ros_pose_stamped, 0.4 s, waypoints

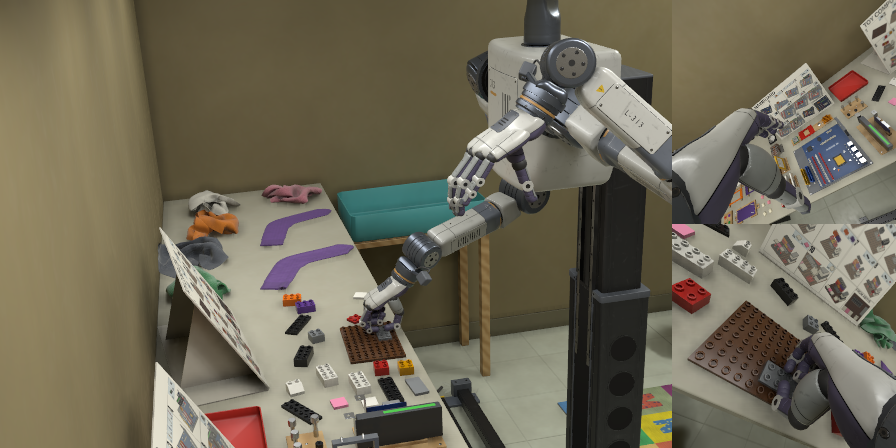R 362 -183 9, 2 1 -100, 100 -4 2, 3, tips 17 34 103, 18 62 104, 6 43 74, -10 40 66, -21 39 60. L 307 452 537, 0 0 -100, -100 0 0, 96, tips 15 12 123, 21 -106 124, 4 -106 125, -13 -107 122, -28 -104 102. Base. Camera 714 1605 948, -14 -93 -34, -98 17 -7
right_pose: {position: {x: 0.3616, y: -0.1834, z: 0.0085}, orientation: {x: 0.721, y: 0.693, z: 0.011, w: 0.003}}
right_gripper: {position: 0.0032}
right_thumb: {thumb_x: 0.0175, thumb_y: 0.0342, thumb_z: 0.1032}
right_index: {index_x: 0.0184, index_y: 0.0615, index_z: 0.1044}
right_middle: {middle_x: 0.0063, middle_y: 0.0433, middle_z: 0.0739}
right_ring: {ring_x: -0.0100, ring_y: 0.0404, ring_z: 0.0662}
right_little: {little_x: -0.0214, little_y: 0.0390, little_z: 0.0598}
left_pose: {position: {x: 0.3070, y: 0.4515, z: 0.5371}, orientation: {x: -0.707, y: 0.707, z: -0.001, w: 0.001}}
left_gripper: {position: 0.0960}
left_thumb: {thumb_x: 0.0150, thumb_y: 0.0120, thumb_z: 0.1231}
left_index: {index_x: 0.0211, index_y: -0.1057, index_z: 0.1242}
left_middle: {middle_x: 0.0040, middle_y: -0.1062, middle_z: 0.1253}
left_ring: {ring_x: -0.0126, ring_y: -0.1069, ring_z: 0.1215}
left_little: {little_x: -0.0281, little_y: -0.1044, little_z: 0.1022}
base: {forward: 0.0000, left: 0.0000, turn_left: 0.000}

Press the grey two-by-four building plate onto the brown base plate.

right_pose: {position: {x: 0.3607, y: -0.1830, z: 0.0062}, orientation: {x: 0.721, y: 0.693, z: 0.000, w: -0.001}}
right_gripper: {position: 0.0000}
right_thumb: {thumb_x: 0.0184, thumb_y: 0.0410, thumb_z: 0.1024}
right_index: {index_x: 0.0194, index_y: 0.0547, index_z: 0.1038}
right_middle: {middle_x: 0.0064, middle_y: 0.0433, middle_z: 0.0692}
right_ring: {ring_x: -0.0100, ring_y: 0.0404, ring_z: 0.0614}
right_little: {little_x: -0.0204, little_y: 0.0400, little_z: 0.0551}
left_pose: {position: {x: 0.3106, y: 0.4506, z: 0.5369}, orientation: {x: -0.707, y: 0.707, z: 0.000, w: 0.000}}
base: {forward: 0.0000, left: -0.0002, turn_left: 0.000}
